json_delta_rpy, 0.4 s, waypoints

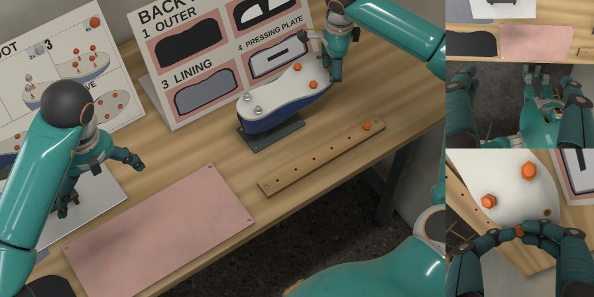R 569 -360 138, 0 0 -100, 87 -49 0, 7, tips 0 -14 129, 12 10 131, -12 10 132. L 455 223 358, 0 0 -100, 0 -100 0, 126, tips 0 75 145, 12 -74 147, -12 -74 147. Base. Camera -151 303 1386, 46 -24 -85, -52 -86 -4

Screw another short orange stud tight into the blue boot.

{"right": {"position": {"x": 1.3, "y": 0.9, "z": 0.0}, "rotation": {"roll": 0.0, "pitch": 0.0, "yaw": -54.1}, "grip": 0.00, "thumb": {"thumb_x": 0.0, "thumb_y": 5.0, "thumb_z": -2.5}, "index": {"index_x": 0.0, "index_y": -5.4, "index_z": -2.4}, "middle": {"middle_x": 0.0, "middle_y": -5.7, "middle_z": -3.0}}, "left": {"position": {"x": 0.3, "y": 0.1, "z": -0.3}}}
